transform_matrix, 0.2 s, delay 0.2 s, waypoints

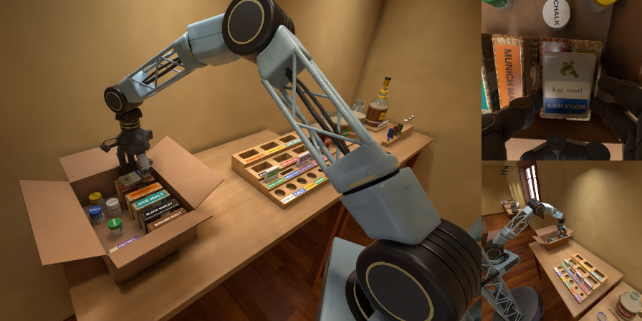R 833 -204 121, 0 0 -100, 92 -40 0, 60, tips 0 -37 177, 30 54 178, 0 46 178, -30 -25 119. Base. Camera 231 338 667, 32 -78 -54, -91 -40 5
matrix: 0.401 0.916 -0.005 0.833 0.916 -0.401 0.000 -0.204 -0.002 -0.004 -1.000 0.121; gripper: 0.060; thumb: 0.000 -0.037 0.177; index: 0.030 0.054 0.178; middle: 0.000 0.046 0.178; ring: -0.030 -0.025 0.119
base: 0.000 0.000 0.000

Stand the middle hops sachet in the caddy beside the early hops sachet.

matrix: 0.077 0.997 -0.004 0.828 0.997 -0.077 -0.001 -0.182 -0.001 -0.004 -1.000 0.143; gripper: 0.045; thumb: 0.000 -0.031 0.176; middle: 0.000 0.038 0.177
